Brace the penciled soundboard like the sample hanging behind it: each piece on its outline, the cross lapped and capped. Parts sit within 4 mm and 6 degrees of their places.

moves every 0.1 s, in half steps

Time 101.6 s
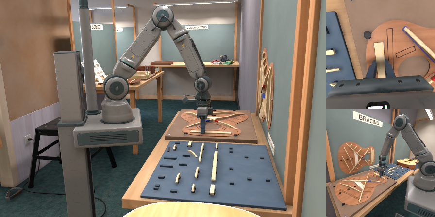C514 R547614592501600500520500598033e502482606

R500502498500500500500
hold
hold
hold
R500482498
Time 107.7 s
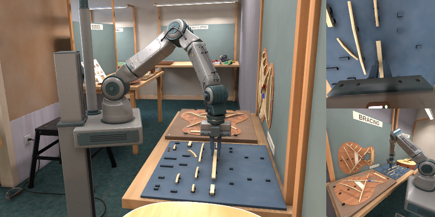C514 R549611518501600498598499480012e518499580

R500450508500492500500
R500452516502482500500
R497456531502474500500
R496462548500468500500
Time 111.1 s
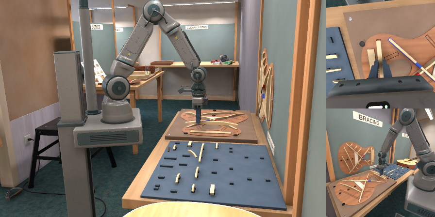C514 R542604601500600500521500598012e491475611

R496522499500500498500
R498528498
R500526500
R500522500
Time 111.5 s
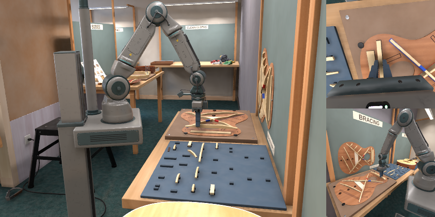C514 R542609601501600500521500598012e495478611

R498520500
R500514500
R500510500
hold
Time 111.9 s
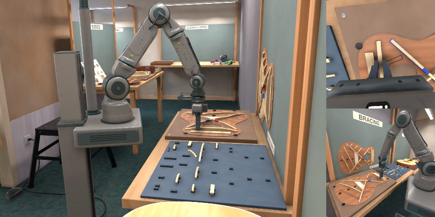C514 R542613601501600500520499598012e497479611

hold
hold
R500504500
hold
R500506500
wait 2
R500506500498500500510
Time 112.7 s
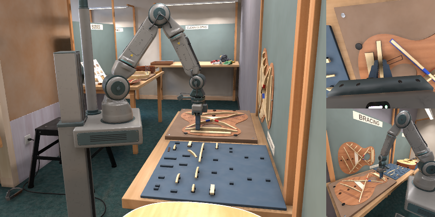C514 R542613601501600500520500598013e497479611

hold
R500504500500500500500
hold
hold
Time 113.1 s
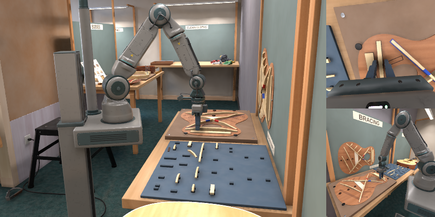C514 R542613601501600500520500598022e498480611

hold
R500482500
R502462500500498500500
R501450496500490500500
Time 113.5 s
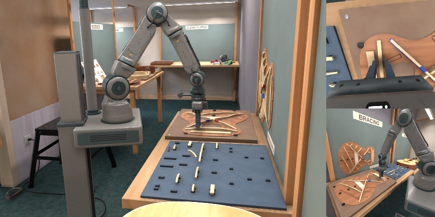C514 R542608601501600500519500598022e495478611

R500448492500482500500
R498448482502474500500
R498448472502470500500
R497454458500466500500
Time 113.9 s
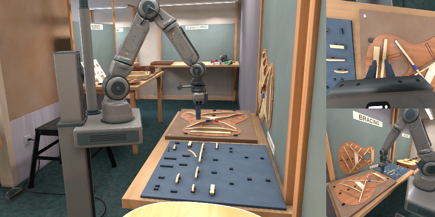C514 R541598597501600500503499600022e486472607

R497462448500464500500
R495472440500464500500
R493478434500464500500
R493486432500464500500
